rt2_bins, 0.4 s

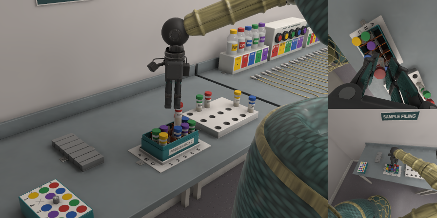R 690 -77 173, -1 1 -100, 85 -53 -1, 27. Base. Camera -213 491 669, 77 -46 -44, -50 -87 3

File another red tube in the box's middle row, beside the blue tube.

0 128 128 90 128 128 128 206 128 128 128
